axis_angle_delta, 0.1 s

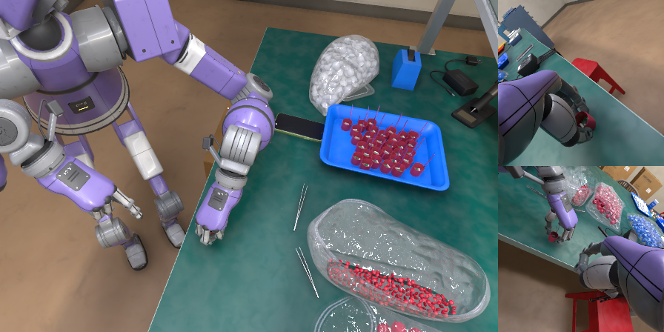R 369 -33 908, -9 -5 -99, 81 57 -10, 0, tips 33 78 95, 29 110 122, 5 40 64, -10 38 59. L 451 145 774, 0 0 -100, -50 87 0, 21, tips 15 -27 124, 24 -63 125, 6 -63 125, -10 -40 61. Camera 777 36 1453, -51 32 -80, 52 85 1

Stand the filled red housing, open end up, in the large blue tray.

right position: 0.0 0.0 0.0; thumb: 0.0 0.0 0.0; index: 0.0 0.0 0.0; middle: 0.0 0.0 0.0; ring: 0.0 0.0 0.0
left position: 0.0 0.0 0.0; gripper: 0.7; thumb: 0.0 -1.2 -0.3; index: -0.1 0.5 -0.2; middle: 0.0 0.7 -0.2; ring: 0.0 0.0 -0.2
